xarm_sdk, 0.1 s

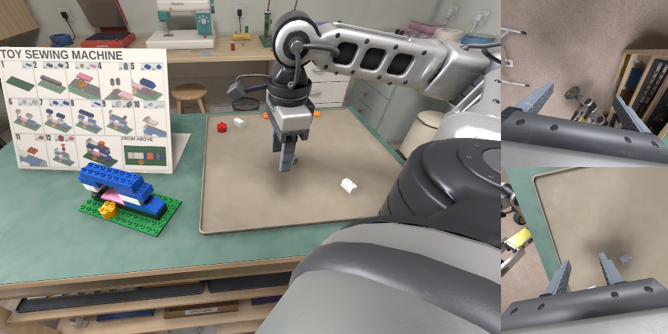R 289 -357 123, 0 0 -100, 80 -61 0, 52. L 301 471 123, 0 0 -100, 72 -69 0, 110. Base. Head -47 42. Camera 97 -61 405, 51 -54 -67, -73 -68 0
right.set_servo_cartesian([289.1, -356.9, 123.0, -180.0, 0.0, 52.7])
right.set_gripper_position(405)
left.set_servo_cartesian([300.5, 471.0, 123.0, 179.9, -0.1, 46.2])
left.set_gripper_position(850)
base.move(0.0, 0.0, 0.0)
head.move(-47.0, 42.0)

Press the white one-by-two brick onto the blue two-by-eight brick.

right.set_servo_cartesian([253.8, -396.7, 110.0, -180.0, 0.0, 57.2])
left.set_servo_cartesian([300.8, 470.8, 122.9, 179.9, -0.1, 46.2])
